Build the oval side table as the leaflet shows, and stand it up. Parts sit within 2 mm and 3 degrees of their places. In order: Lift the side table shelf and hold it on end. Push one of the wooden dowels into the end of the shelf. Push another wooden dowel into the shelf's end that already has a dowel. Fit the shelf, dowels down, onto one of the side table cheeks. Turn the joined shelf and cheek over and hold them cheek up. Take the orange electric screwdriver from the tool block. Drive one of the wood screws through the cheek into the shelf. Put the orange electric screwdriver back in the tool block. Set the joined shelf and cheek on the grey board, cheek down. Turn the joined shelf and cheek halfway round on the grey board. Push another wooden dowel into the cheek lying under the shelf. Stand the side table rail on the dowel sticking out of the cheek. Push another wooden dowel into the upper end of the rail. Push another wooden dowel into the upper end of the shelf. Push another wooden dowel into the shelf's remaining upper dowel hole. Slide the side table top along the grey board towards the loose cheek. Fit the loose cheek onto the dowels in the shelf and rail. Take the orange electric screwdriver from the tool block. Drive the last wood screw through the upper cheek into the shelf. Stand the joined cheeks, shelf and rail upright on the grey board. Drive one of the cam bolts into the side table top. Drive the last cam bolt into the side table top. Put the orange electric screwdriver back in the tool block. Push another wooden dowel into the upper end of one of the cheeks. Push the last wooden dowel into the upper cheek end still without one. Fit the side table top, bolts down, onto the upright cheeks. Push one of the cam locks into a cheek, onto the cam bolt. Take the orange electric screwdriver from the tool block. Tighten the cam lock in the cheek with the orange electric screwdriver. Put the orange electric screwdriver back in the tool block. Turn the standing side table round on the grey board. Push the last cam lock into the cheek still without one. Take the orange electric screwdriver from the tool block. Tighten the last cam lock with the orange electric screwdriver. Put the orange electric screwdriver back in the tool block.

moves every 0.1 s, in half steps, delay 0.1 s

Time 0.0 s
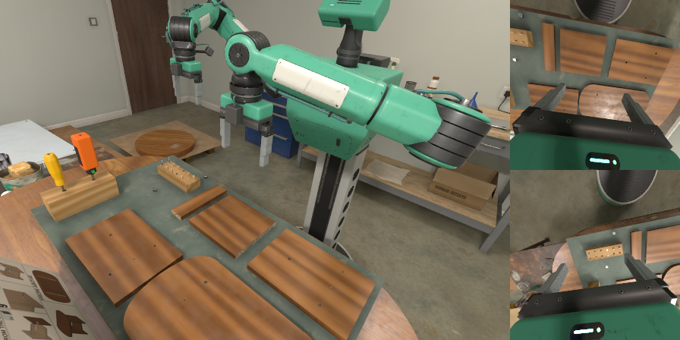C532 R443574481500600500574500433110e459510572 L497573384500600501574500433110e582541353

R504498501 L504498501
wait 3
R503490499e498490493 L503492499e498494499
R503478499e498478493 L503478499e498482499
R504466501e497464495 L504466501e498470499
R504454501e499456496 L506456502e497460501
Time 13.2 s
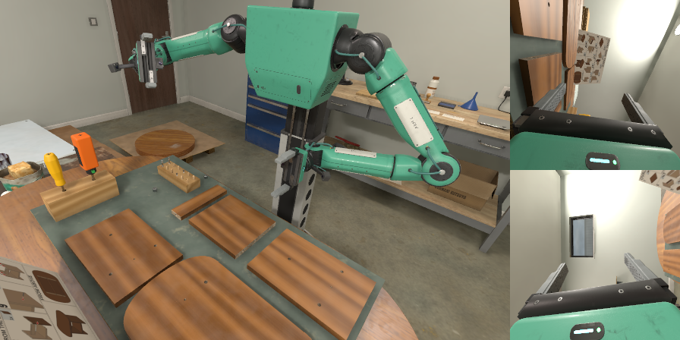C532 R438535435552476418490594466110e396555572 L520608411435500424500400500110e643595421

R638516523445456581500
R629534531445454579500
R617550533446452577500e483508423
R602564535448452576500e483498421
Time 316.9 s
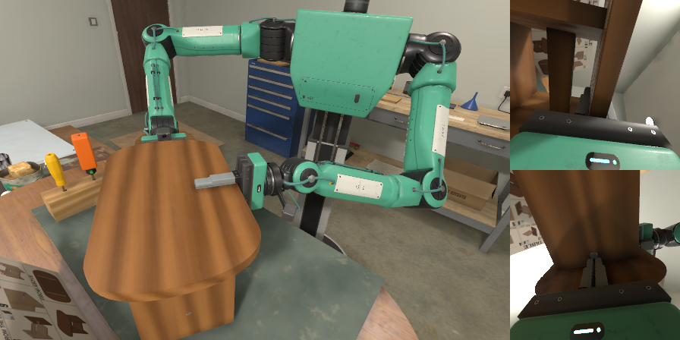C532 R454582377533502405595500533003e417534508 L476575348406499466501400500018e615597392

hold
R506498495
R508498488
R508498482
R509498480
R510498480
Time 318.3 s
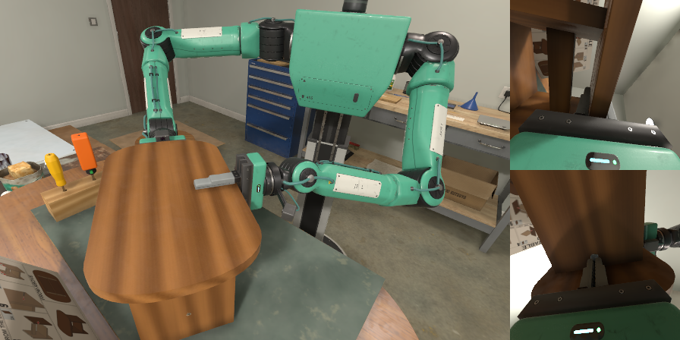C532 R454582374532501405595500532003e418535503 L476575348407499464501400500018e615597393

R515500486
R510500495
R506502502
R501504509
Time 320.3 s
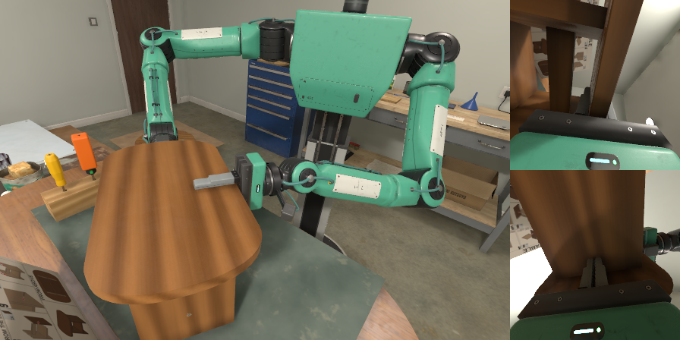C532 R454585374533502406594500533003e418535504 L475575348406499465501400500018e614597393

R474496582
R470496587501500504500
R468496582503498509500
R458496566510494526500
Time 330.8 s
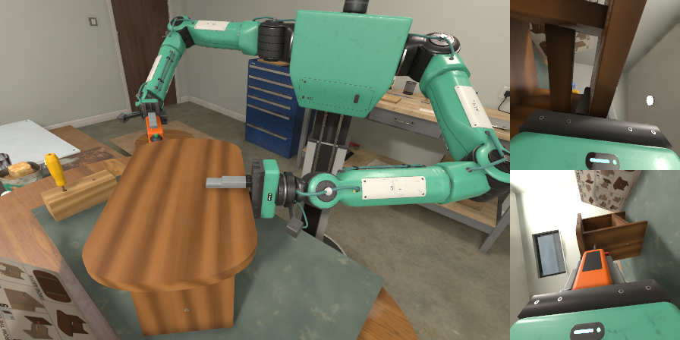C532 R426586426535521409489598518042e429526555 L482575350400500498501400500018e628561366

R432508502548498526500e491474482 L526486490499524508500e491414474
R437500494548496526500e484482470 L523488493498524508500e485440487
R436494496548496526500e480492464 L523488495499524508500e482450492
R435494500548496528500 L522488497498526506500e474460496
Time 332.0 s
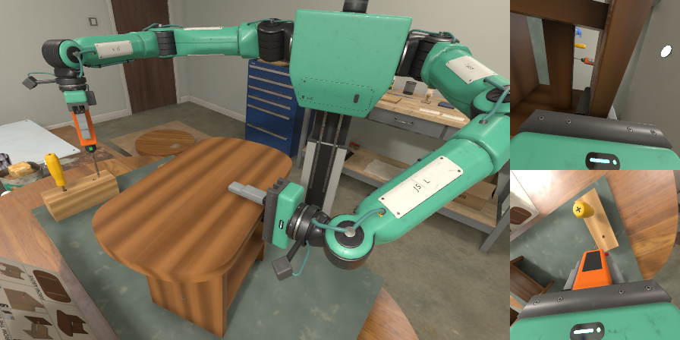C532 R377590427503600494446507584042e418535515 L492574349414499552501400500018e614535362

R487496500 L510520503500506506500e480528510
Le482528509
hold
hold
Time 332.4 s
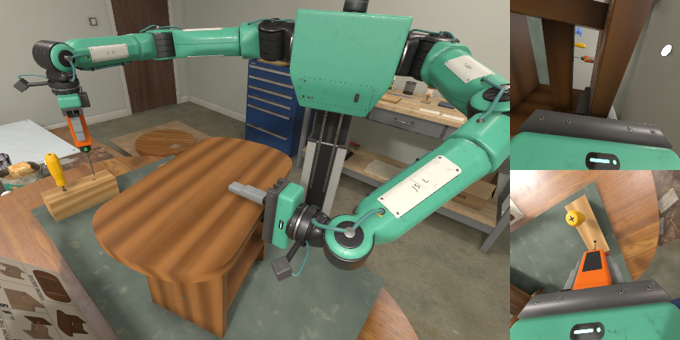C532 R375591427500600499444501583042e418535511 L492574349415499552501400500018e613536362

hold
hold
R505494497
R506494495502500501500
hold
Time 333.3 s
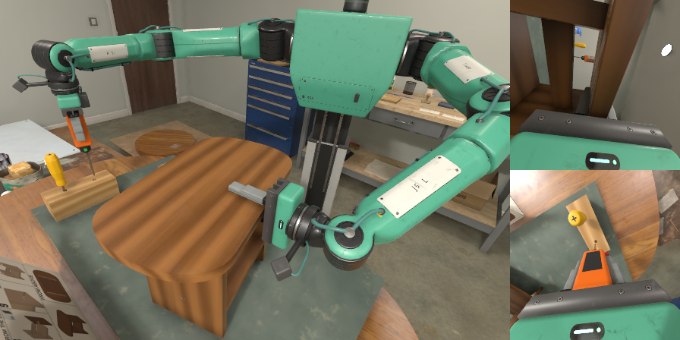C532 R376590426500600500444500583042e418535510 L492574349415499552501400500018e613536362

R495502503 L508508502500502506500
R497508501 L505502504499502508500
R502512501 L505500504499500502522
R504518501 L505498504
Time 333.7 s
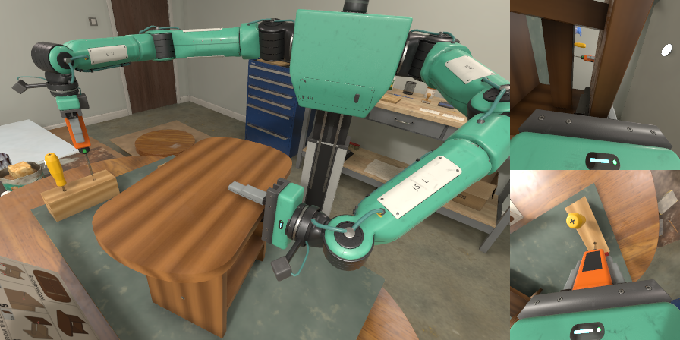C532 R375593426500600500444500583042e418536511 L492574349415499552501400500020e613535362

R503524503 L506496502
R503536503 L519498493
R504546501 L535500482
R504558501 L552502468
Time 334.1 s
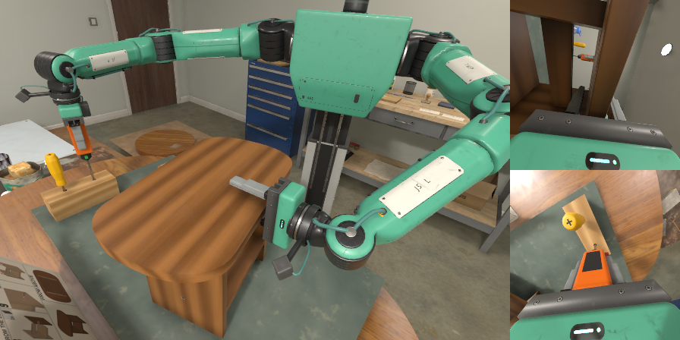C532 R375597427500600500444500583042e418537510 L495574348415499552502400501040e616536362

R499566497 L557506459
R499534497 L565502460
R503516499497500503522 L573498460502496501500
R504504501 L576498459500488500500
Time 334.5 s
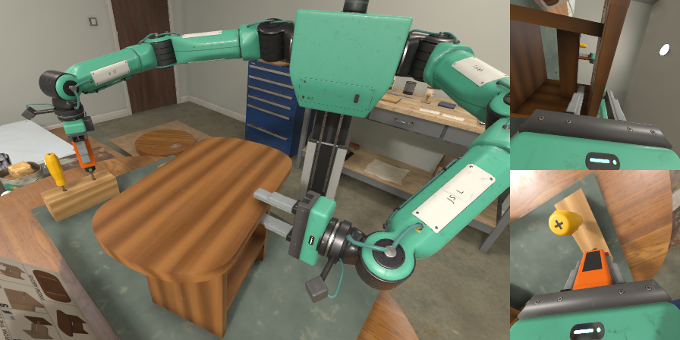C532 R375610427501600501444499583042e418540509 L509575338414498551502400500040e626536360

R502494501 L577500457500482500511e564494497
R502474501497500501500 L573502454500474500500
R502452501 L566502458501470498506
R503424503 L554500469501476498500
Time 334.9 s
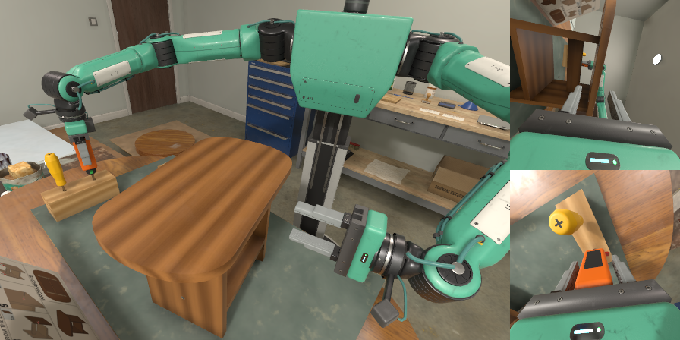C532 R374606426500600500444500583064e418539510 L523575330407499537502400500056e643534361

R506404500 L538498479500484500500
R518402491496496492500 L520500490500490500500
R533414477493494483500
R559440454484490472500
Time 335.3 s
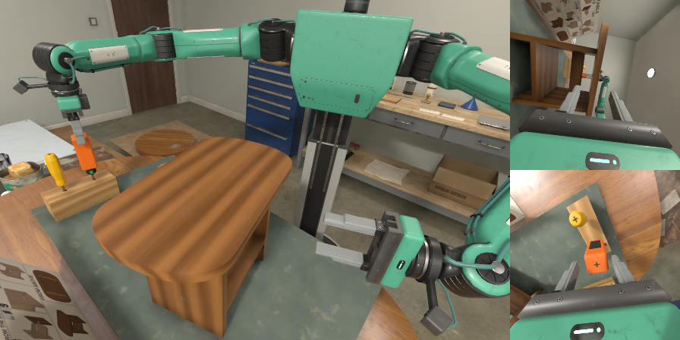C532 R377587425504600497443504582064e418535510 L530575326404499526501400500056e650535361

R581466436474486462500
R594484429467484458500
R596490428466484456494
R596494428466484456500
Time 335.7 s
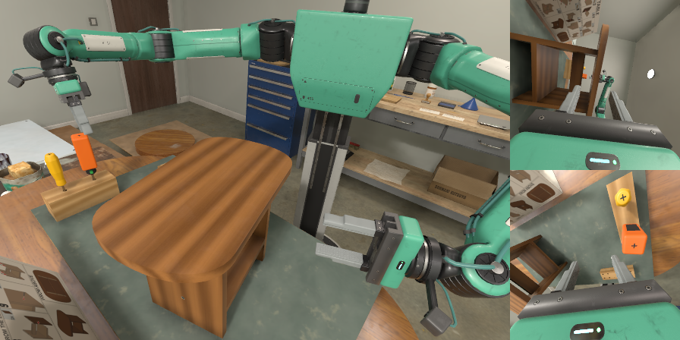C532 R394580411532592480440536571061e418538506 L530576325404499527501400500056e650535361

R595494427465486457494e506530468
R592494429465486457500
R591492430465486457494
R593492431463486457500
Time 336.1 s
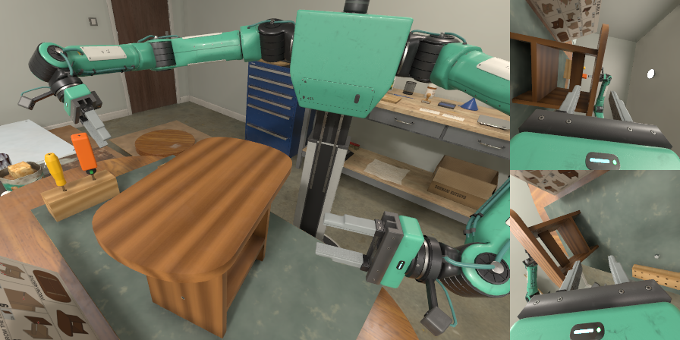C532 R417579392566566463453574548046e420546499 L530575325404499527501400500056e650535362

R591490432463486457500
R588490434465486457500
R586488435465488459500
R583488436465490459500
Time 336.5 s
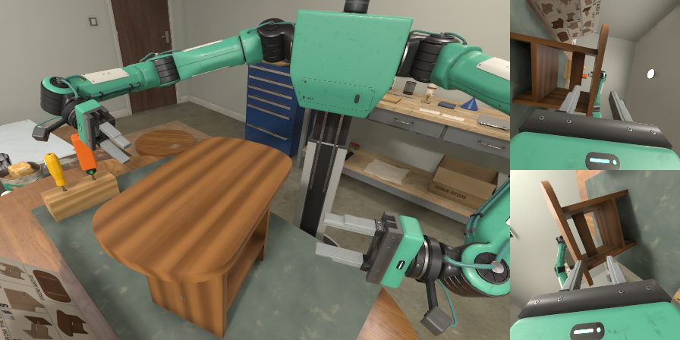C532 R434578379584535458474593525046e425559488 L530575325404499527501400500056e650535361

R577488443468490462500
R560488456476494471500
R541490471483498482500
R521494488490500491500
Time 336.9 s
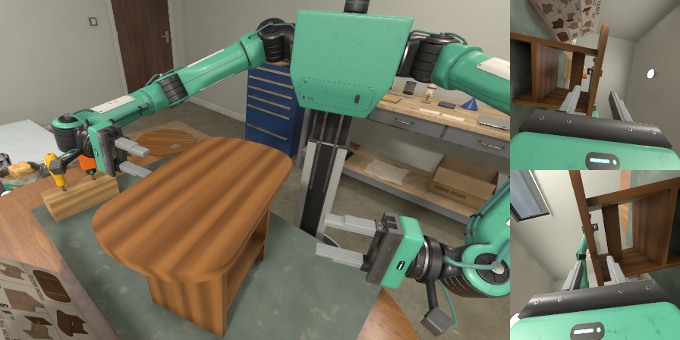C532 R448576367591504459497600503046e432569478 L530576325404499527501400500056e650534361

R508496501
hold
R501498503
hold
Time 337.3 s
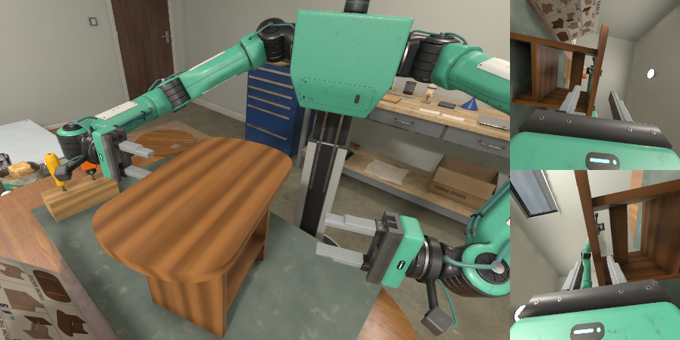C532 R450576367591500459500600500046e433570477 L530575326404499527501400500056e650534362

hold
L502500501
R503498505 L499500502
L499500502
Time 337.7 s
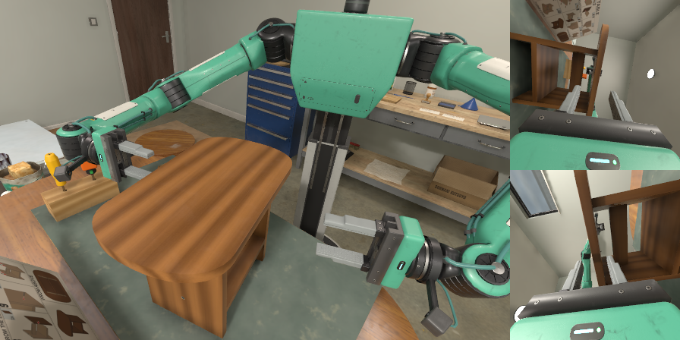C532 R450576366591500459500600500046e433570477 L530576325404499527501400500056e650535361

R501498504
hold
hold
R518498495
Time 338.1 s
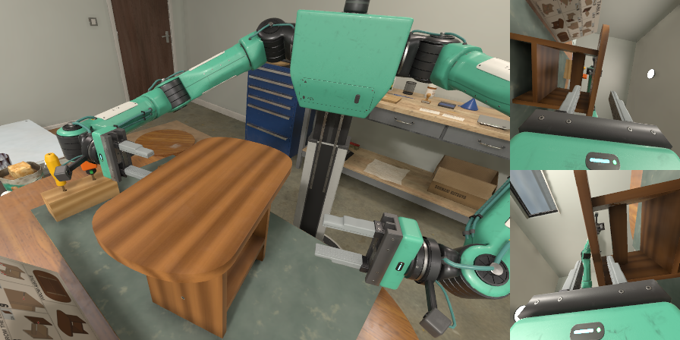C532 R449576367591500459500600500046e432570478 L530576325404499527501400500056e649535361

R536498486
R551498478
R558498475
R563498474
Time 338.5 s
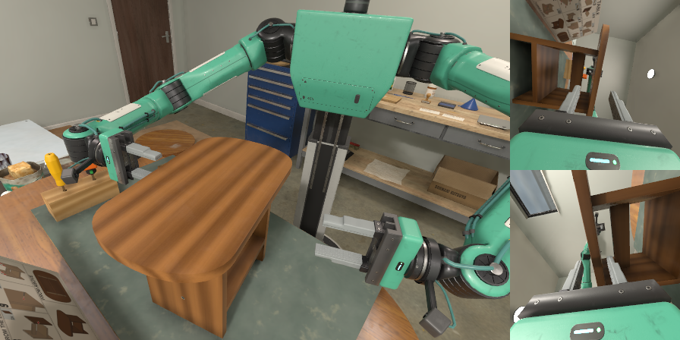C532 R457576363591500459500600500046e434572475 L530576325404499527501400500056e649535361

R560498477
R550498482
R538498487
R518498495
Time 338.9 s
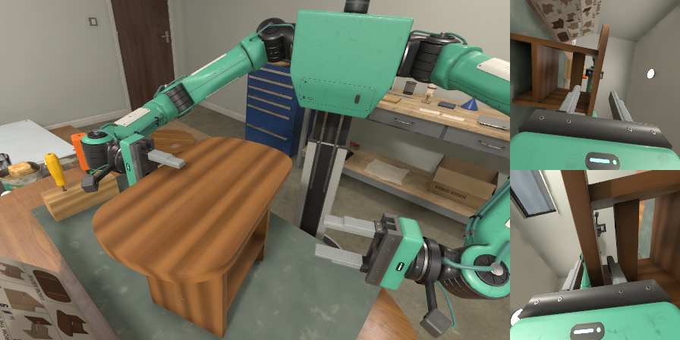C532 R469576358591500459500600500046e437574473 L530576325404499527501400500056e649535361

R506496500
hold
R501498503498500499460
R501498503498500499460
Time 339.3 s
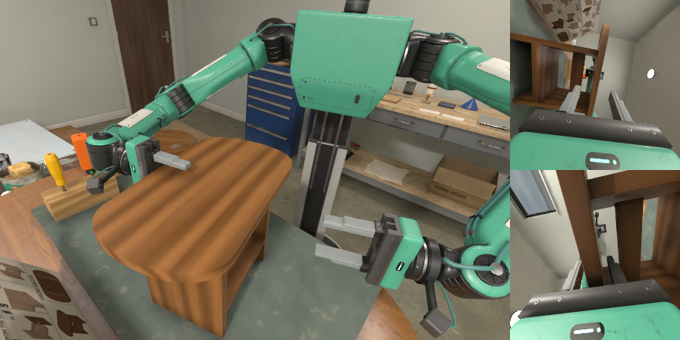C532 R470576357591500459500600500046e437574473 L530576325404499527501400500056e649535361

R501498503500500500460
hold
R503490503
R503480503500502500500
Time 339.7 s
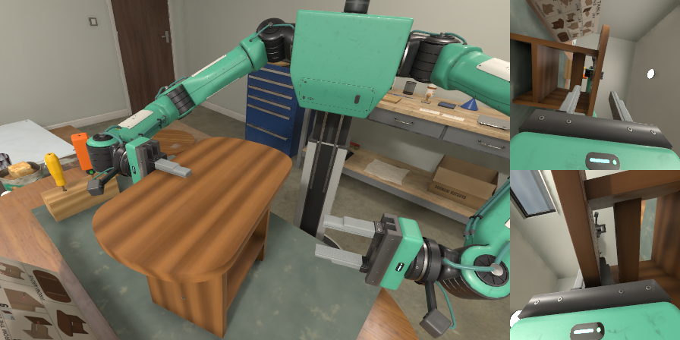C532 R470576357591500459500600500018e437574473 L529576325404499527501400500056e649535361

R505470506498508499500
R507470511498520499500
R510472516497530497500
R512476521495530494500
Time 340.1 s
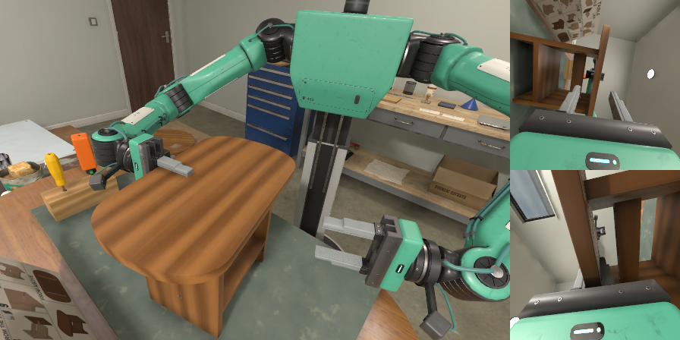C532 R471575358584504445497600502018e433574483 L529576325404499527501400500056e650535361

R513478519494528492500
R515472513494530492500
R515472511494530494500
R517474514492528493500
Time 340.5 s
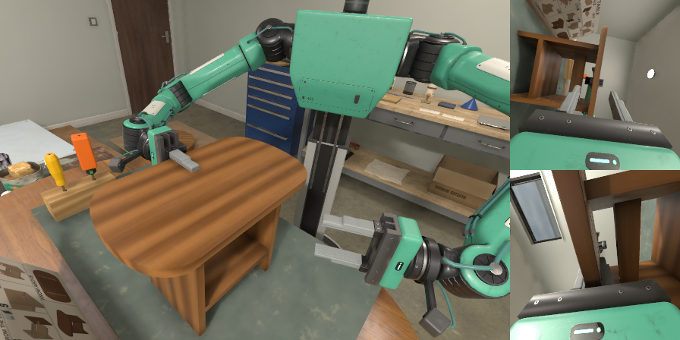C532 R473575360569505428497600503018e430574496 L529576325404499527501400500056e650535361

R518476516490528493500
R521476513492528493500
R522476511492526493500
R523476507489526494500
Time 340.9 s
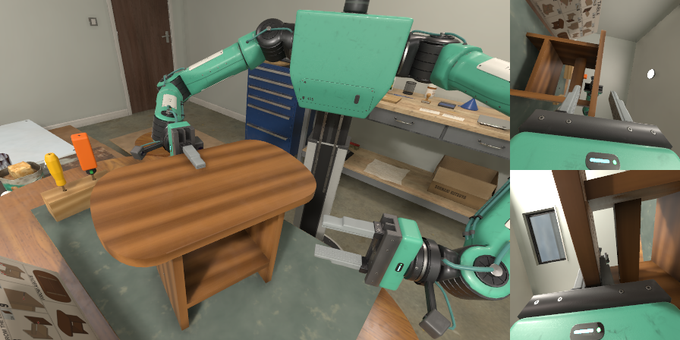C532 R476575363545505411498600504018e427568503 L529576325404499527501400500056e650535361

R525476506489528496500
R528474503490526497500
R529472501490526497500e510518474
R529474501489526496500e518540476
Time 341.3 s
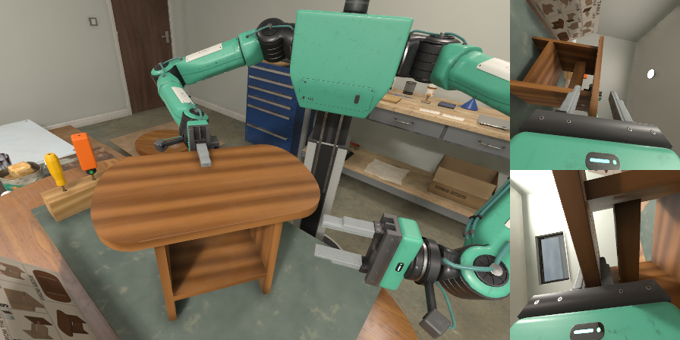C532 R479574365521505402498600505018e423560501 L529576325404499527501400500056e650535361

R527476502487528496500e522546471
R523476499486528498500e524548466
R523476501486528498500e527550462
R521478500486528498500e530552457
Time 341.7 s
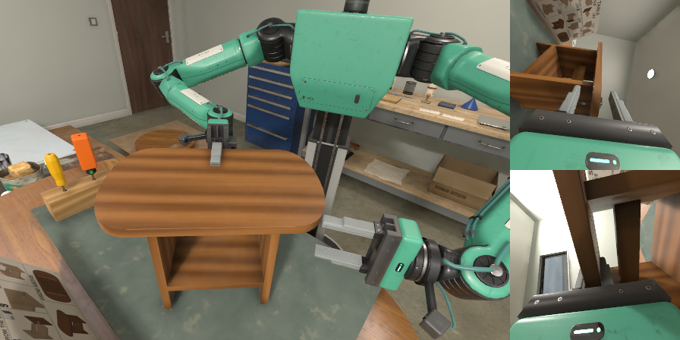C532 R483574365496505400499600505018e427566493 L529576325404499527501400500056e649535361

R519478500485530500500e536552453
R518478497485530500500e540554452
R518478497487530500500e544552449
R518478497485528501500e546548448
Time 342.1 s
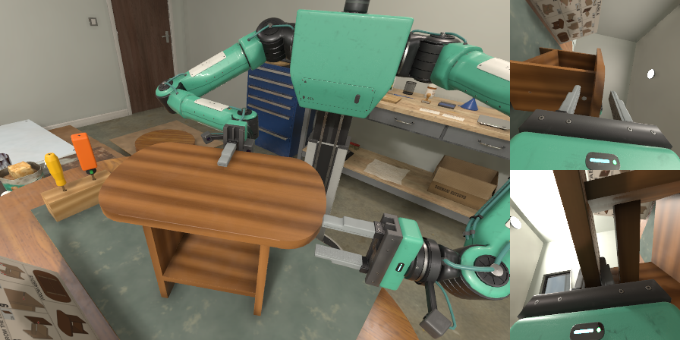C532 R487574365470506405501600506018e435577482 L529576325404499527501400500056e650535361

R518480495484528503500e550546449
R516480495486530504500e555542446
R516478497486530504500e555536446
R514480496486530506500e555530446
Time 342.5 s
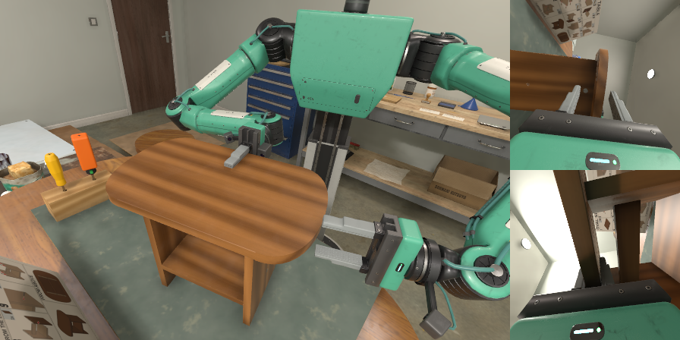C532 R490574364450506414502600506018e448587469 L529576325404499527501400500056e650535361

R514480494486528506500e554524450
R516484495487524506500e548518456
R515490499487520506500e538512468
R508498501487510506500e519508487
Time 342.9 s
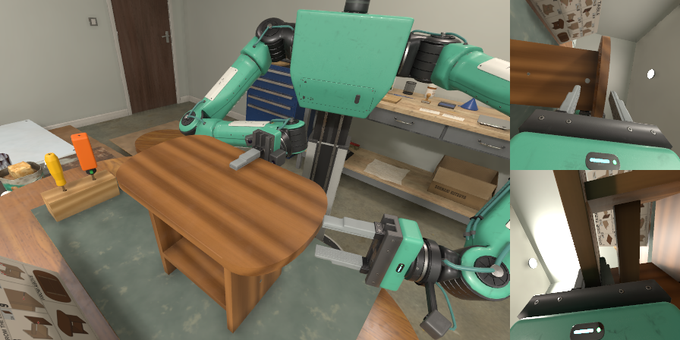C532 R493574363431506428503600505018e460592459 L530576325404499527501400500056e650535361

R501506503e501504503
R497504503e494500506
Re494498505
hold
